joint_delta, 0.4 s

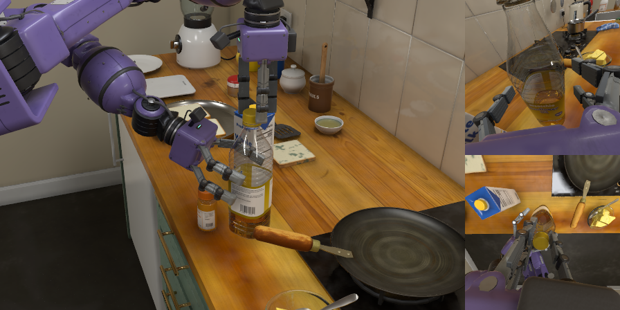R joints 122 30 93 107 75 97 126, 332 -561 311, 0 0 -100, -85 -53 0, 34. L joints 113 -5 -97 77 -7 -16 -77, 326 -545 162, 0 -94 -34, -100 0 0, 116. Torso joints 479. Camera -584 -923 763, 79 36 -49, 42 -91 0

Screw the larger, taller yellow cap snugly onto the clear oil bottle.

R499504501485502503510466 L502568497607495461499500
